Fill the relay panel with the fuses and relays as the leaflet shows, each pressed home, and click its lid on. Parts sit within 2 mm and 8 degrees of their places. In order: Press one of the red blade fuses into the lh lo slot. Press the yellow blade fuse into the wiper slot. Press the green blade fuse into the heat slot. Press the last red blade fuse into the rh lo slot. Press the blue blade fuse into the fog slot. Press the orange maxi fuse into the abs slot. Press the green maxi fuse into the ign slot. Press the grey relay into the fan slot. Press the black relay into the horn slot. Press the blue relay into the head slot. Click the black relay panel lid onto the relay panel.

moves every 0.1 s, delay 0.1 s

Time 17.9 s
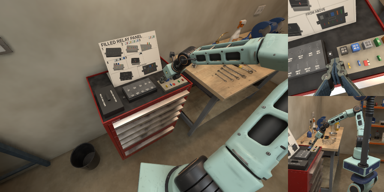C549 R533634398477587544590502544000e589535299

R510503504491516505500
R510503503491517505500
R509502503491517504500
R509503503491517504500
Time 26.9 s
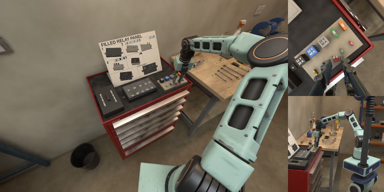C549 R559642406500597524600499504028e583542313

R500490499519500501500
R500492498519500501500
R500494497518500501500
R500497497515500501500
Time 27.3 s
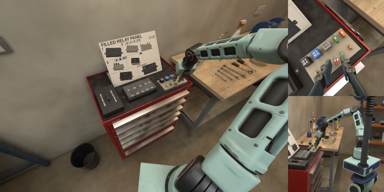C549 R559638405499587549600499504028e582531301

R500501498512500500500
R501502499510501500500e476483497
R500502498509500500500e474485499
R501503496507500501500e486492499
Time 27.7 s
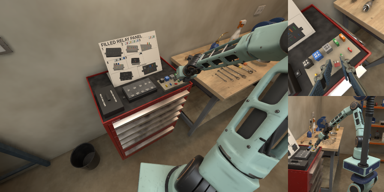C549 R560639404499580560600498504028e572523298

R499502497505500501500e502500498
R500503499505500500500e516507497
R500502499505500500500
R500500500506500501500
